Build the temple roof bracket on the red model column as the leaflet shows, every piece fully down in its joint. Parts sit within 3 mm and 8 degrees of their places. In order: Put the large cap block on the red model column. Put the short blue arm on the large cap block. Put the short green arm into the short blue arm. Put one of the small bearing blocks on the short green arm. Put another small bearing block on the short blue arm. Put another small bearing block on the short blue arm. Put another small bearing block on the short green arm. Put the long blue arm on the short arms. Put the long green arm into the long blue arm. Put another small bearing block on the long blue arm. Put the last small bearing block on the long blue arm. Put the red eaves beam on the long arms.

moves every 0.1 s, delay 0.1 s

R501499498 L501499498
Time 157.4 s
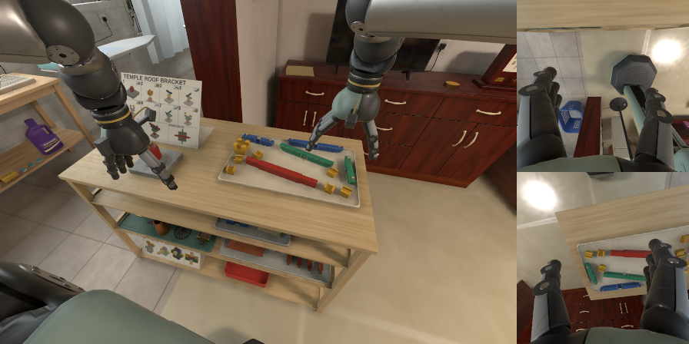C544 R551578353501600500406500535126t500425645i523574647m500574647r477574647e570500278 L432588336500600500593500464126t500576645i523426647m500426647r477426647e385497279 E521544

Li500498499r500498499
L500499499i500490495r500490495
L500499499i500486493r500486493
Li500480489r500480489
Li500484491r500484491
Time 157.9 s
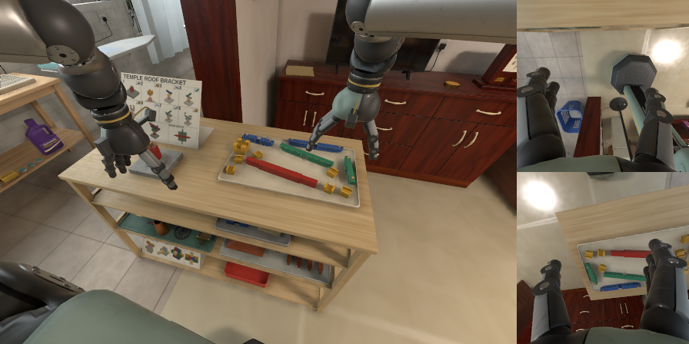C544 R551578353501600500406501535126t500425645i523574647m500574647r477574647e570500278 L432588336500600499593499464126t500576645i523416642m500426647r477416642e385497279 E521544

Li500487491r500487491
Li500491492r500491492
hold
hold
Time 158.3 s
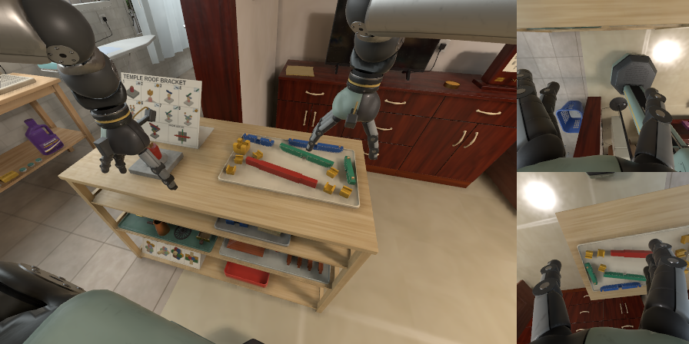C544 R551578353501600500406501535126t500425645i523574647m500574647r477574647e570500278 L432588336500600499593499464126t500576645i523400632m500426647r477400632e385497279 E521544

B503500496
Li500499500r500499500 B510500486
B520500472
B530499458
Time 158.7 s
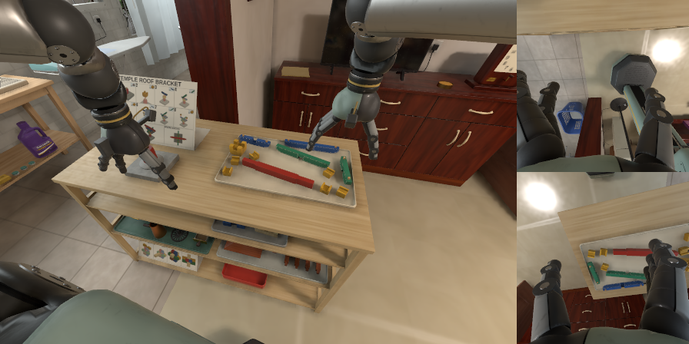C544 R552577353501600500406501535126t500425645i523574647m500574647r477574647e571500280 L432588337501600500593499464126t500576645i523397628m500426647r477397628e386497281 E521544

B538498446
B545497437
B549497432
B551497428
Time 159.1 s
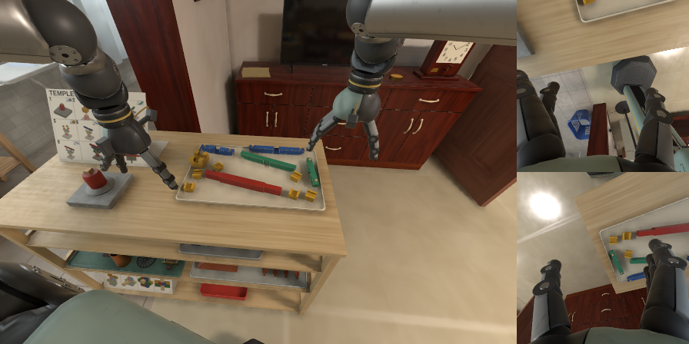C544 R552578353501600500406501535126t500425645i523574647m500574647r477574647e571500278 L432588336500600499593499464126t500576645i523397629m500426647r477397629e386497279 E521544

B551497427
R500499497 B548497430
B544497437
B539497445
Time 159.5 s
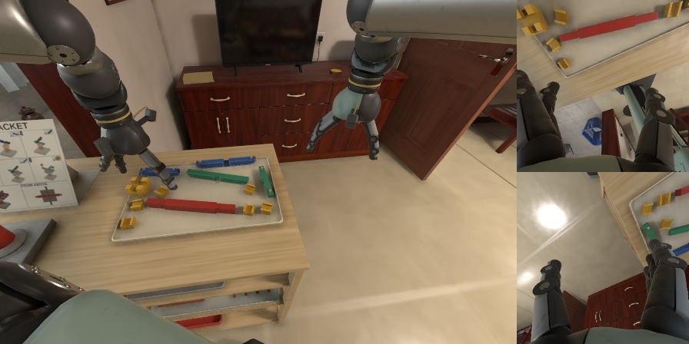C544 R551578352501600500406501535126t500425645i523574647m500574647r477574647e568499276 L432588336500600499593499464126t500576645i523397629m500426647r477397629e383497273 E521544

B531498455
B523499467
B512500483
hold
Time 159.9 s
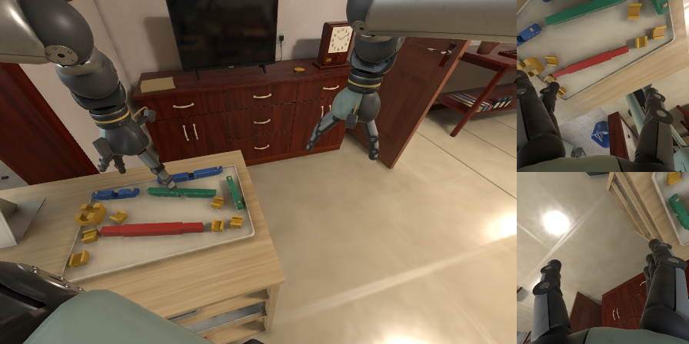C544 R550578352500600500406500535126t500425645i523574647m500574647r477574647e570499276 L431588335500600499593500464126t500576645i523397629m500426647r477397629e384497278 E521544

hold
hold
hold
hold
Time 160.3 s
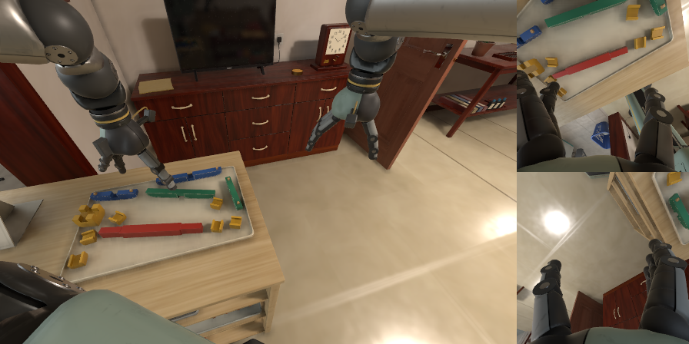C544 R551578353501600500406501535126t500425645i523574647m500574647r477574647e571500278 L432588336501600500593499464126t500576645i523397629m500426647r477397629e385497280 E521544

hold
hold
hold
hold
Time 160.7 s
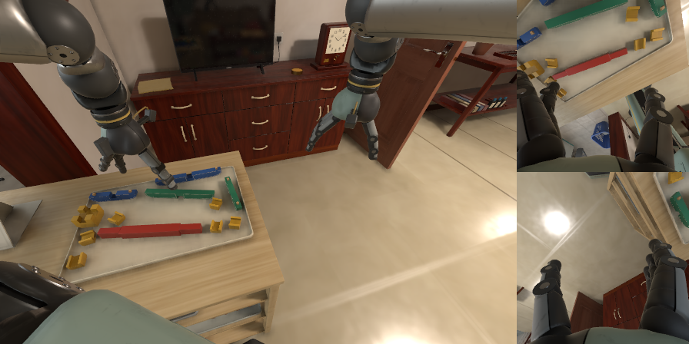C544 R551578353501600500406501535126t500425645i523574647m500574647r477574647e570500278 L432588336500600499593499464126t500576645i523397629m500426647r477397629e385497279 E521544

hold
E507501
E529503
E561506
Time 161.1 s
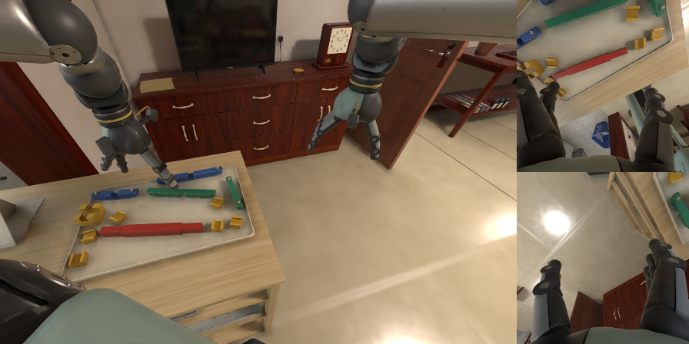C544 R555578351501600500408501539126t500425645i523574647m500574647r477574647e572500275 L436588339500600499592499461126t500576645i523397629m500426647r477397629e387497283 E523544

E593509
E615511
E622512
E610511
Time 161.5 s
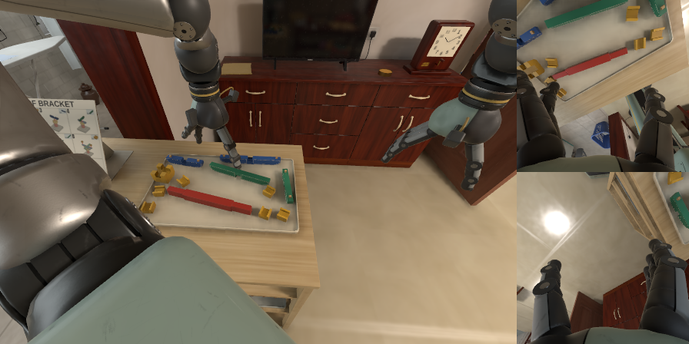C547 R602577315501600500433501574126t500425645i523574647m500574647r477574647e585499240 L489587355500600499566499425126t500576645i523397629m500426647r477397629e421496327 E548546

E582508
hold
hold
hold
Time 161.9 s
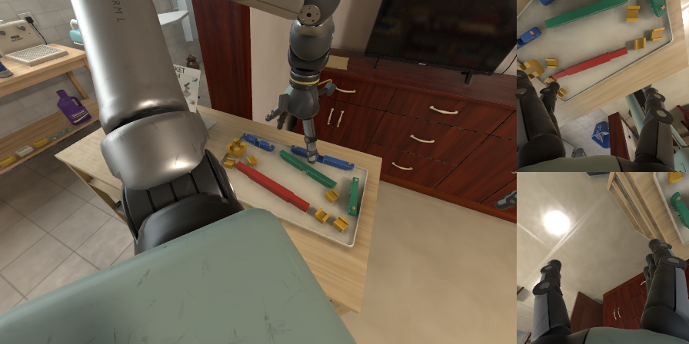C548 R622577284500600500456501590126t500425645i523574647m500574647r477574647e585498216 L524586354500600499543499410126t500576645i523397629m500426647r477397629e451495345 E564548

hold
hold
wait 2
L497501501500499500500t500497500m500503500
L494503505t500494500m500506500
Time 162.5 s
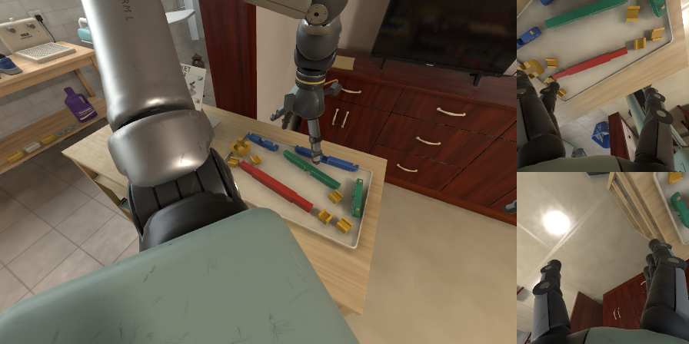C548 R622577283500600500457501590126t500425645i523574647m500574647r477574647e584498215 L525586354500600499543499410126t500575645i523397629m500427647r477397629e451496345 E565548

L490507511500497500500t500491500m500509500
L485512517500495500500t500490500m500510500
L479517524501494500500t500490500m500511500
L475520529501493500500t500492500m500511500e490504499
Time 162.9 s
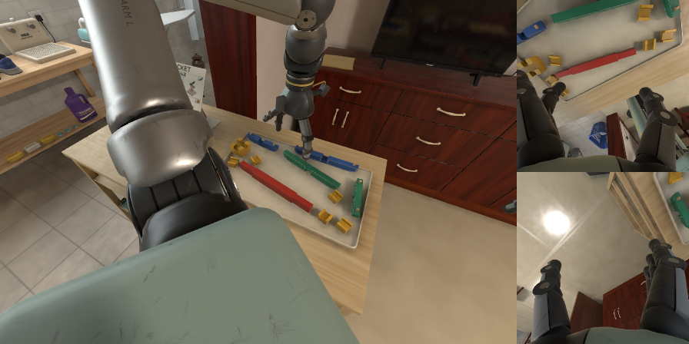C548 R622577283500600500457501590126t500425645i523574647m500574647r477574647e584498215 L518592362500600499549499413108t500564645i523397629m500439647r477397629e447500347 E565548

L472522533501492500500t500493500m500511500e492501497
L469523536501491500500t500494500m500511500e491508502
L468525537501490500500t500494499m500511500e491514506
L469525537501490500500t500493499m500504500e494513506
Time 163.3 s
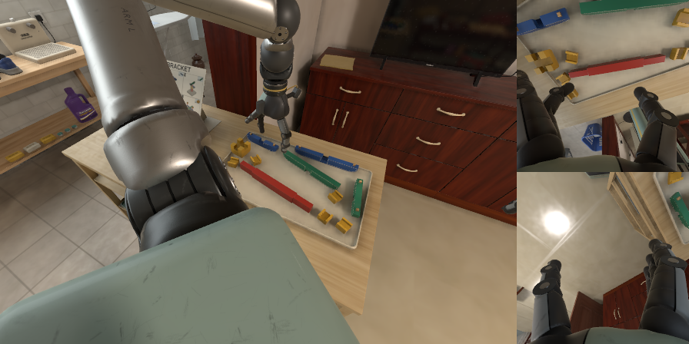C548 R622577283500600500457501590126t500425645i523574647m500574647r477574647e585498215 L506603378500600499560499420088t500557646i523397629m500452647r477397629e442503347 E565548

L469526536501491500500t500492499m500504500
L469525536501491501500t500492500m500503500
L470524536501491501500t500501500m500504500
L471524535501491500500t500490500i500502502m500521497r500502502
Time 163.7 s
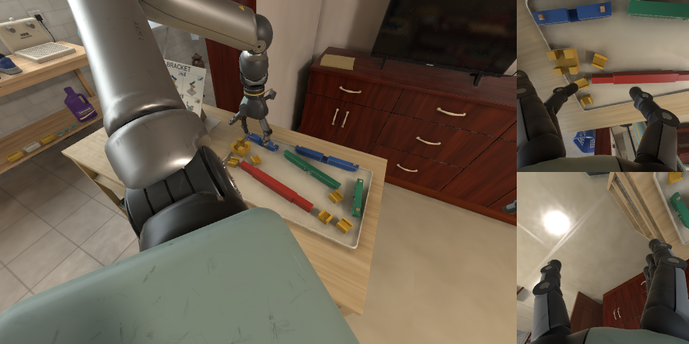C548 R622576283500600500457501590126t500425645i523574647m500574647r477574647e585498215 L495613392500600499569499428077t500550645i523397629m500455647r477397629e441507349 E565548

L473521531501492500500t500500499i500500499m500501500r500500499
L477517525501493500500t500496500
L482514520502495500500t500498500
L487510515501496500500i500496496r500496496
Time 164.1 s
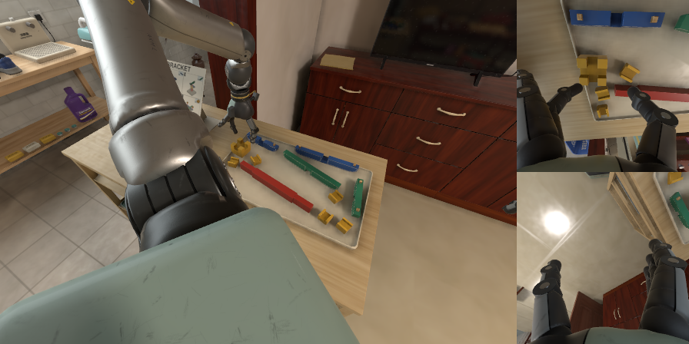C548 R623577283500600500457501590126t500425645i523574647m500574647r477574647e585498215 L484622405500600499577499436070t500548645i523401632m500460647r477401632e442513353 E565548

L491506510501497500500i500496496r500496496
L494504505i500496496r500496496
L497501502
hold
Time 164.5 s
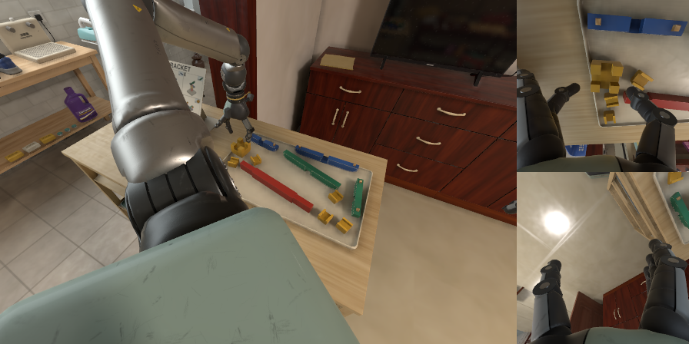C548 R623576283500600500457501590126t500425645i523574647m500574647r477574647e585498215 L480626410500600500579500439071t500545645i523401633m500457647r477401633e442516355 E565548

hold
Li500496496r500496496
hold
hold
Li500496496r500496496
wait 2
Li500496496r500496496
hold
L499497498
L499497497
Li500496496r500496496
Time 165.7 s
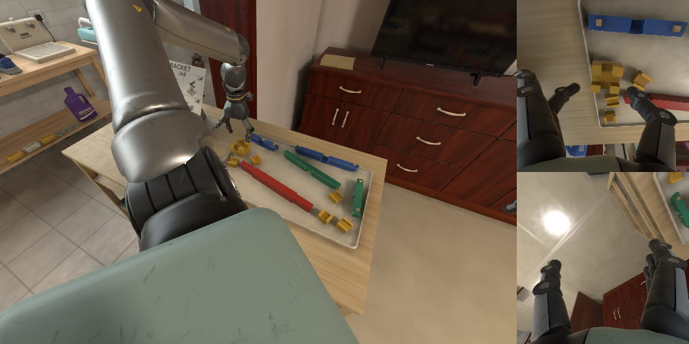C548 R623577283500600499457501590126t500425645i523574647m500574647r477574647e585498215 L481625410500600500579500439071t500545645i523402633m500457647r477402633e442516354 E565548

hold
hold
L500502498
L501505497i500496496r500496496
L502510496
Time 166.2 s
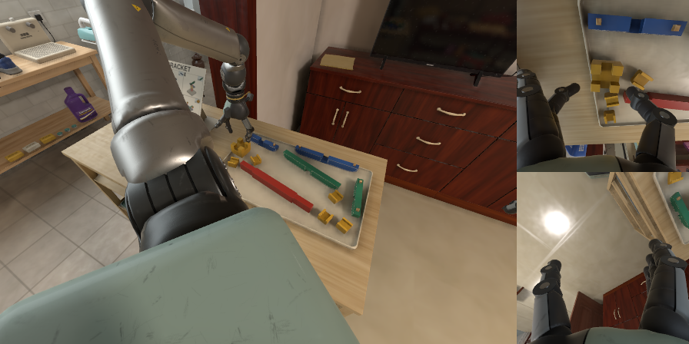C548 R623576283500600500457501590126t500425645i523574647m500574647r477574647e585498215 L481625410500600500579500439071t500545645i523402633m500457647r477402633e442516354 E565548

L502514495500500501500
L501518496
L501520497
L500519498i500496496r500496496
